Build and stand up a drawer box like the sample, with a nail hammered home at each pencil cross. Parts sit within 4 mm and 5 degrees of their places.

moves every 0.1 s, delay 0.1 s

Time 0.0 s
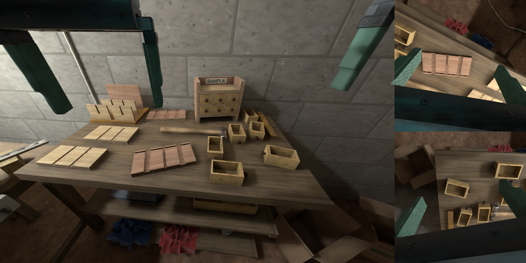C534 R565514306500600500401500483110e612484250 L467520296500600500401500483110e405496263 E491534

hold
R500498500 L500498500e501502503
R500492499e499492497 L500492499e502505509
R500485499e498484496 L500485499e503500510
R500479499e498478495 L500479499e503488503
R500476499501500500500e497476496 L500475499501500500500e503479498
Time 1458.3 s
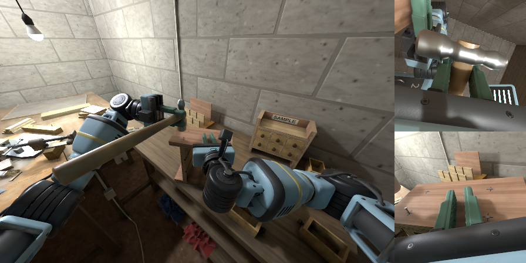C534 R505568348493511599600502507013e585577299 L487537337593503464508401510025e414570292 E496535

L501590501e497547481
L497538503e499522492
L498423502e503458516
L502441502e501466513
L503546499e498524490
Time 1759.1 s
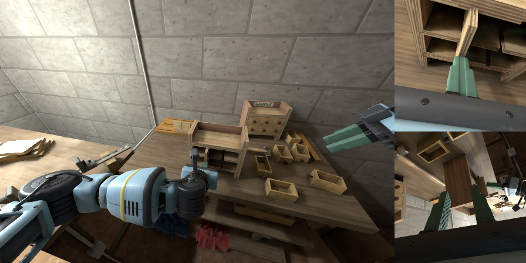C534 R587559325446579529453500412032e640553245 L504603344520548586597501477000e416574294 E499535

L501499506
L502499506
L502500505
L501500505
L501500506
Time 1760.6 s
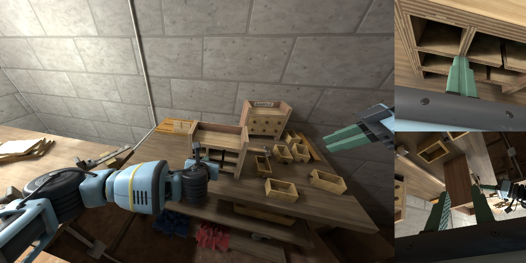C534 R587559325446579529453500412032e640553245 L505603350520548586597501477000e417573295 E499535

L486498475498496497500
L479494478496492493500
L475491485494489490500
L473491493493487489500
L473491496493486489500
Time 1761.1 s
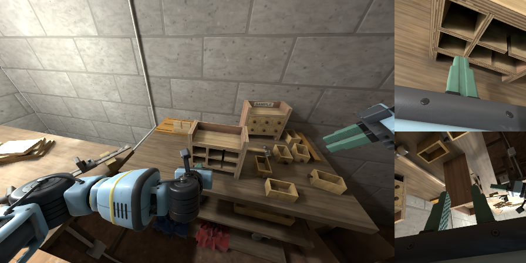C534 R587559325446579529453500412032e640553245 L495600339515551585599488489000e409576292 E499535

L473491496493486489500e485500495
L474490496493487489500
L473489496493487489500
L473490495493486489500
L474491495493486489500
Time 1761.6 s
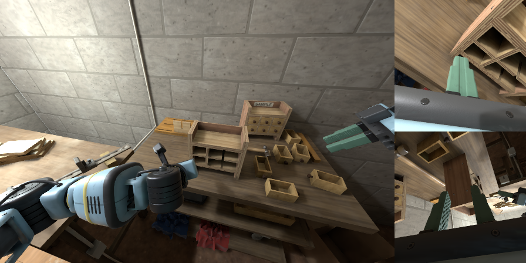C534 R587559325446579529453500412032e640553245 L481595337506560580593468517000e402576289 E499535

L474491496493487489500
L474490496493487489500
L474490495493487489500
L474491495493486489500
L474490495493486489500
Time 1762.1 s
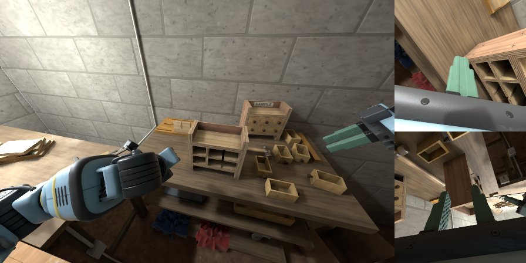C534 R587559325446579529453500412032e640553245 L467589334500569572577454544000e394577284 E499535

L474490495493487489500
L475490495493487489500e481488493
L475491495493487489500e476478493
L475490495493487489500e476478491
L475490495493487489500e477480488
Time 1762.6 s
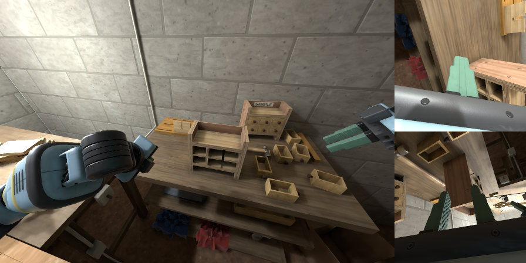C534 R587559325446579529453500412032e640553245 L453584331499578563553447567000e383570280 E499535

L475489495493486489500e478481487
L475490495493486489500e481488487
L475491495493487488500
L475490495493487488500
L475489495493487489500
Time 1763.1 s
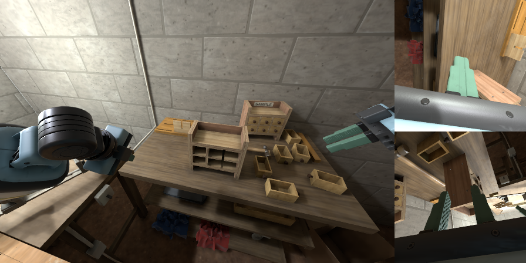C534 R587559325446579529453500412032e639553245 L439578328502585552521449583000e373564272 E499535

L476490495493487489500
L476490495493487489500
L476490495493487489500
L475489495493487489500
L476489495493487489500
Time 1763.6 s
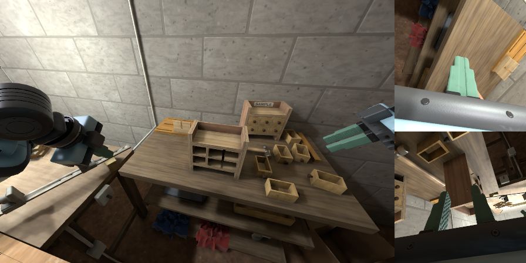C534 R587559325446579529453500412032e640553245 L426573326509590542490459591000e366562264 E499535

L476490495493487489500
L476490495493487489500
L476489495493487489500
L476489495493486489500
L476489496493486489500
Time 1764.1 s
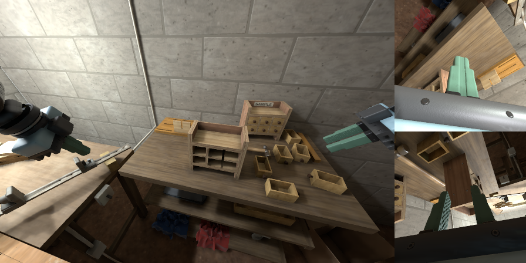C534 R587559325446579529453500412032e640553245 L413567323519592534460476588000e361559255 E499535

L477489496493487489500
L479490496494488489500
L481491496494490491500
L484492497495492493500
L488494498497493494500
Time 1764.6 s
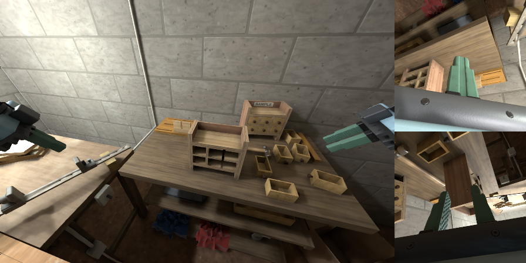C534 R587559325446579529453500412032e640553245 L401561320529591528438496578000e358557250 E499535

L493497498
L498499499499499499500
hold
hold
B500500501
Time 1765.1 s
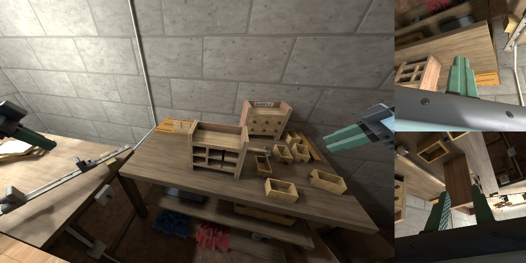C534 R587559325446579529453500412032e640553245 L399560320532591527434500575000e357556248 E499535

B503500508
B508500520
B514500535
B519500548
B523500559
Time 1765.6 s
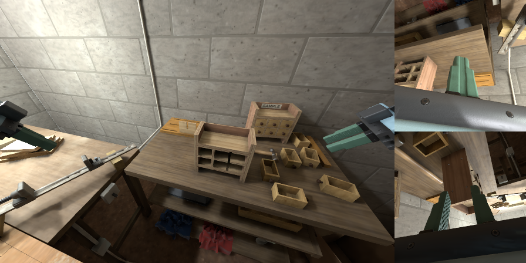C534 R587559325446579529453500412032e639553250 L399560320532591528434500575000e356556247 E499535

B526501567
B527501572
B528501573
B528501572
B526501567
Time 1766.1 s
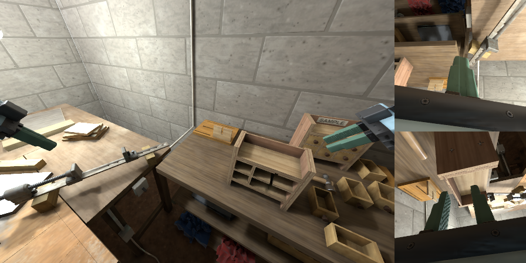C534 R587559325446579529453500412032e638553251 L399560320532591528434500575000e356556246 E499535

B523501560
B519501550
B514501537
B508500522
B503500508
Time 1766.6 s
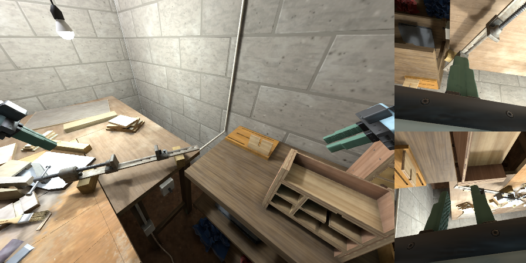C534 R587559325446579529453499412032e639553246 L399560320532591527434500575000e357556248 E499535

hold
hold
hold
hold
R500492502498503499500 L501500500501503498500
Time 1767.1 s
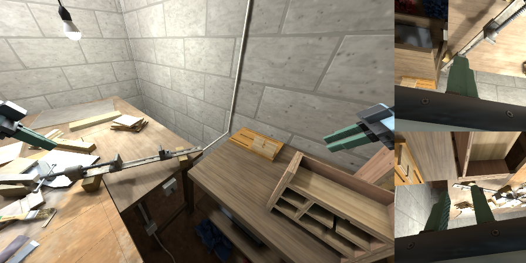C534 R587559325446579529453500412032e640553245 L399560320532591527434500575000e357556248 E499535

R500482504495506498500 L501499499501507496500
R500473506492508497500 L501499499502510495500
R499468508490510496500 L502498499502512493500
R499463509489512495500 L502494496502514491500
R499461508488512495500e481471534 L501491494502515491500
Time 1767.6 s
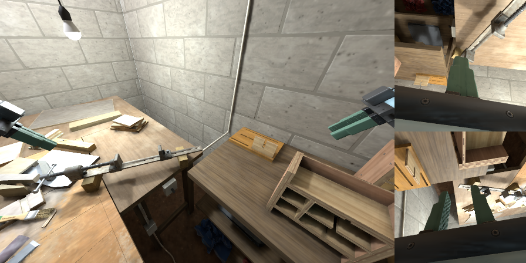C534 R587547328454585525441492420032e632550262 L400559319544586524447504585000e357558247 E499535

R499463507489512495500e483463526 L500489493502514491500
R500466506490511495500e486461518 L501489493501512492500
R501470510492510495500e485458511 L501489492501512492500e501501502
R504472518494512494500e484455508 L500486492501513491500e502499506
R508487525498511494500e487464503 L500489493502515491500e502498505
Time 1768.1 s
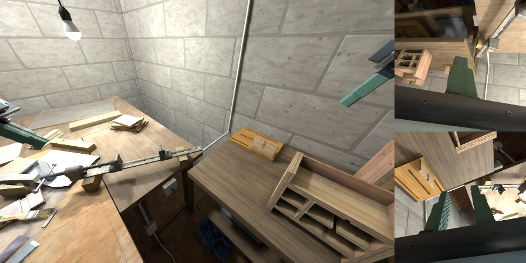C534 R588528332467593517424484437032e623529271 L400553315563577513471508595000e357558249 E499535

R512512532506506494500e498486496 L501496496503515491500e502500504
R516532535512501494500e508509494 L503505499503514492500e502504504
R516540535514499495500e511519494 L505512503504513494500
R513542534512498496500 L504516506505512496500
R508544531508497496500 L503516506505509496500
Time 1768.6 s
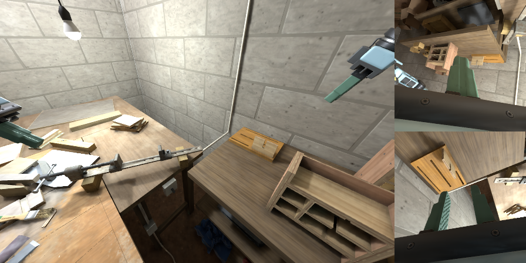C534 R594539350477592532419500442032e625530270 L401554315575567499498504600000e359561252 E499535

R502545528504496497500 L502512504503506497500e501503501
R498546524500495498500
R496547522497494499500
R495548521495494499500
R494547521495494499500
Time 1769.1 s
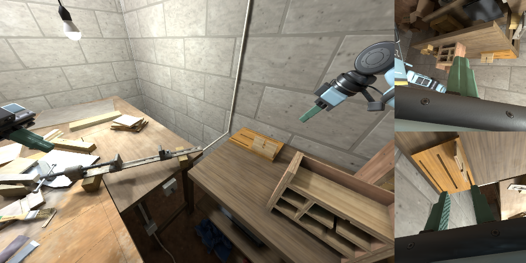C534 R594563364478592531424504435032e621539277 L402558316577564495506500600000e359561252 E499535

R494547520495494499500
R495543518496495499500
R495538514497497499500
R495531511498498499500
R495524507
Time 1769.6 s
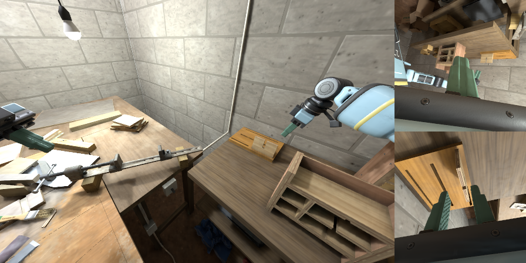C534 R591586373477595521431500428032e611547286 L402558316577564496506500600000e359561252 E499535

R496516504
hold
R500501500
R500500500
hold
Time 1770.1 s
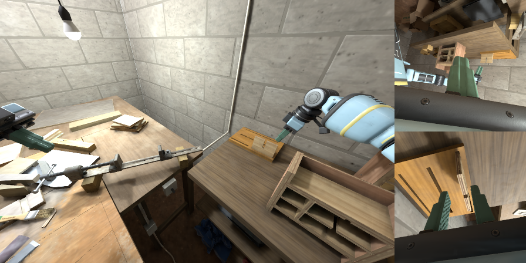C534 R590592375477595521431500428032e610549287 L402558316577564496506500600000e359561252 E499535

Re501495499
Re501490500
Re501487499
Re501487498
Re500486499
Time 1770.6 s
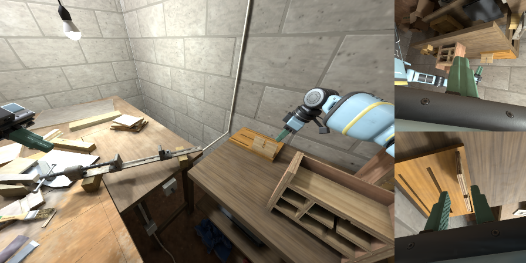C534 R590592375478595521431500428032e611544287 L402558316577564496506500600000e359561252 E499535

Re499487500
Re499488499
Re498487500
Re498488499
Re497487500
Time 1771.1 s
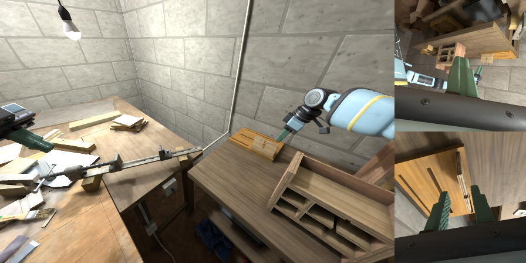C534 R590592375477595521431500428032e610537287 L402558316577564496506500600000e359561252 E499535

Re497489500
hold
R501499500e499495499
hold
hold
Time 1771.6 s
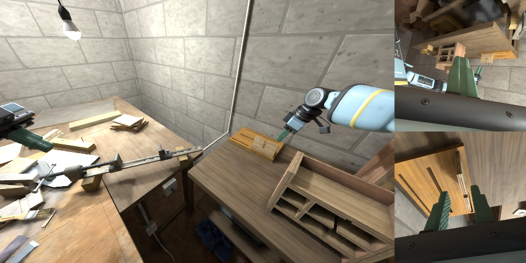C534 R590592375477595521431500428032e609533287 L402558316577564496506500600000e359561252 E499535

hold
R496509501
R494518502
R493524503
R494524505
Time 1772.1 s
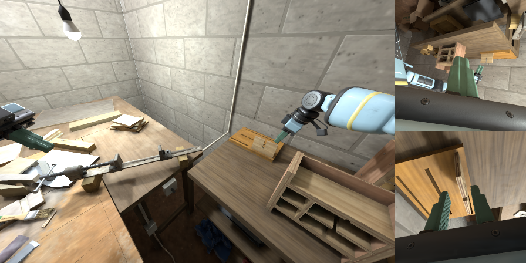C534 R588597376477595521431500428032e608537288 L402558316577564496506500600000e359561252 E499535

R495521504
R497515503
R498508502
hold
hold
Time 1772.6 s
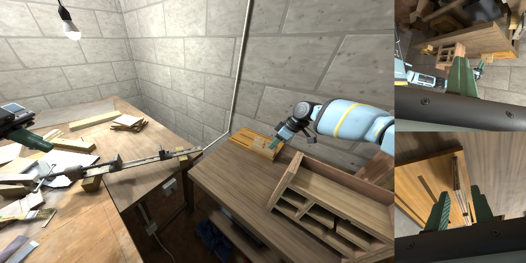C534 R586605377477595521431500428032e606541290 L402558316577564496506500600000e359561252 E499535

hold
hold
R500500500500500500468
hold
hold
hold
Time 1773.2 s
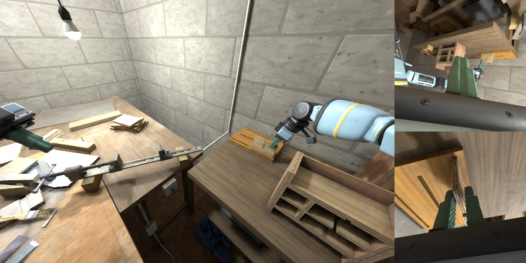C534 R586605377477595521431500428008e606541290 L402558316577564496506500600000e359561252 E499535

hold
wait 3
R500494500
R500486500
R500476500e500487498 L500500500
R499469499500500501500e499482499
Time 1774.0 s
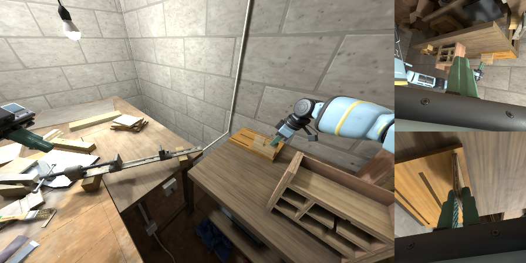C534 R586600377477595521431500428008e606538289 L402558316577564496506500600000e359561252 E499535

R491461495499497504500
R482458489498495508500
R475457484497493511500
R472457481496491513500
R471458480496491514500e503490495
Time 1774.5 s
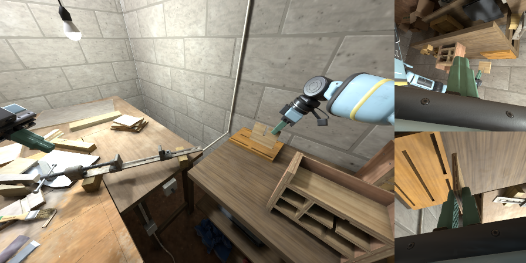C534 R576578371461591514440487421008e608530287 L402559316577564496506500600000e359562252 E499535

R470458481496491514500e500489496
R470458481496491514500e498490499
R469456480496491514500e498492499
R470457480496491514500e497492499
R471459481496491514500
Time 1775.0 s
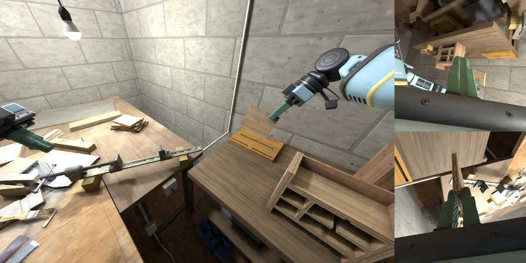C534 R560554360438579499460468414008e607525285 L402558316577564496506500600000e359561252 E499535

R474461482497492513500
R477466484497493511500e497503502
R482471487497494509500e495502504
R486479491498496507500e496501504
R492488495499498504500
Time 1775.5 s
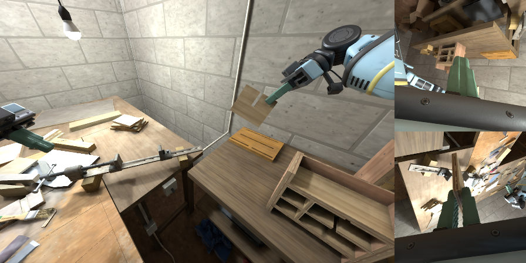C534 R549537352426566487478458412008e605524287 L402558316577564496506500600000e359561252 E499535

R497497498
hold
hold
B498500496
B494498486
B488496472
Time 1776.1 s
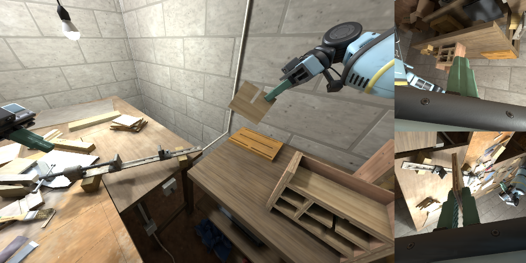C534 R548536351425565486479457412008e606524286 L402559316577564495506500600000e360561252 E499535

R502499498500500501500 B481495458
B475493446
B471492437
B468492431
B467492427
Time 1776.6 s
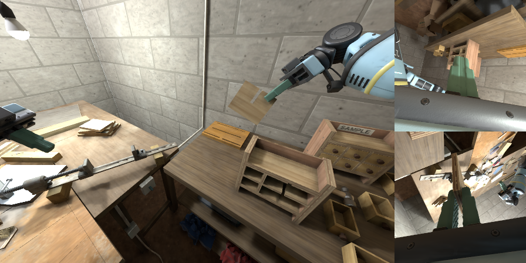C534 R548536351425564486479456412008e605525287 L402558316577564495506500600000e359561252 E499535

B467492427
B469492430
B472493437
B476494447
B481495458
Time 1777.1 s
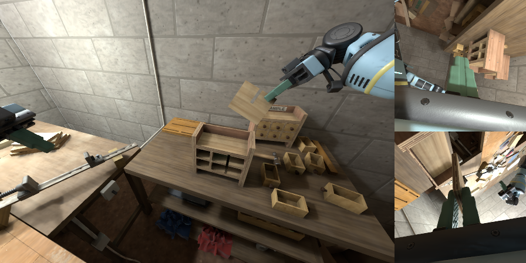C534 R548536351425564486479457412008e605525287 L402558316576564495506500600000e359562252 E499535

B487497471
B494498486
hold
R499501502
hold
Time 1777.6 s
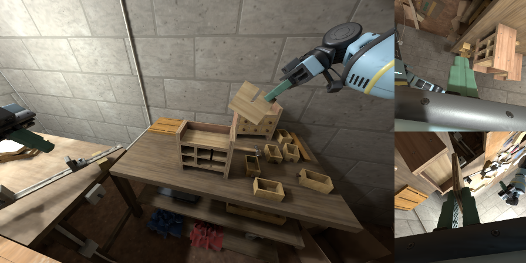C534 R548536351425564486479456412008e605525287 L402558316577564495506500600000e359561252 E499535

hold
hold
hold
hold
hold
hold
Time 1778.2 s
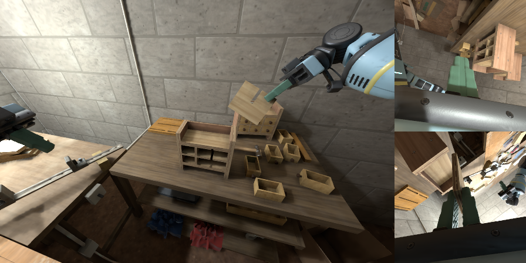C534 R548536351425564486479456412008e605525287 L402558316577564496506500600000e359561252 E499535

R498489498499498502500 L504498500504501500532
R494476496499497505500 L509496500508503501500
R490463494498495508500 L514493499511504502500
R486457490497493511500e481497510 L518491499514504502500
R479465484497492513500e489507510 L519490499516505501500
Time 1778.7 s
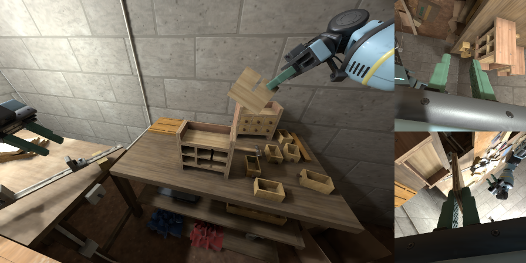C534 R545522348419555479491452413008e599522290 L408556316575566502511485598032e359562251 E499535

R472478479496491515500e498520508 L520490500517506501500
R466491474495490516500e504531508 L522489500517506502500
R463500472496489516500e503540507 L522488500518506502500e501501501
R463504472496490516500e499543508 L521489500518506502500e500500499
R465505474496490515500e493543508 L521490499517505501500
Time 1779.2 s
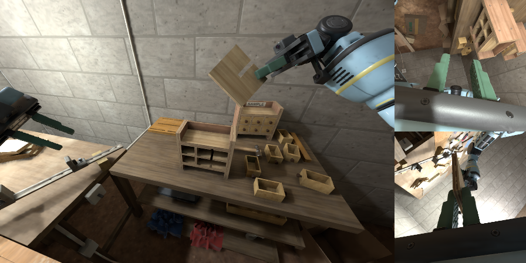C534 R527517334413529460520447417008e599539294 L419550316573566515523455586032e359562252 E499535

R470504477496491514500e487541509 L520489499517505501500
R475504481496492512500e484537508 L521489499517506502500
R481502486497493510500e483529506 L521487500518506502500
R486502490498495508500e485524504 L522488499518506502500
R492501494e491514502 L522489499517506502500
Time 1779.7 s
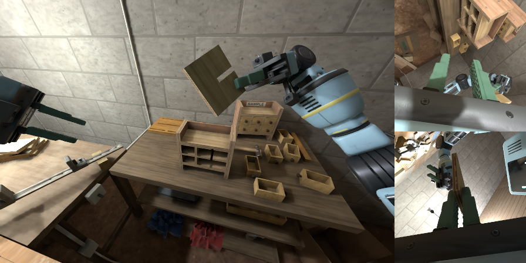C534 R515519325416509447542449425008e591557297 L431544316573562528533431564032e361563254 E499535

L522489499517506502500
L522487499517505501500
L521488499518505501500
L521488499518506502500
L521488499517506502500
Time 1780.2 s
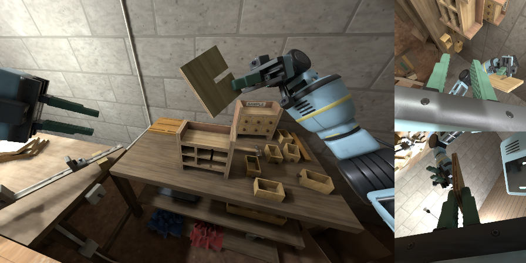C534 R514519325416508446543449425008e590558297 L442537316575553539542416534032e364565259 E499535

L522488499517506502500
L522488499517506502500
L522488499518506501500
L522487499518506501500
L522487498517505502500
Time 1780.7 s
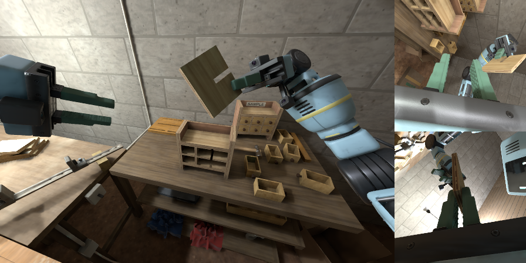C534 R514519325416508446543449425008e590558297 L454531315578542546547412501032e369567266 E499535

L522487498517505502500
R500500500 L522488498517506502500
L522488498518506502500
L522488498518506501500
L522488498517506501500
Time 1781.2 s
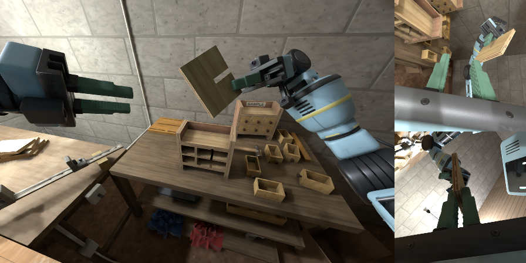C534 R514519325416508446543449425008e590558297 L467524314582529549549419467032e375568273 E499535

L522487497517506502500
L522487497517506502500
L521488497517506502500
L521488498517505501500
L519489498516505501500
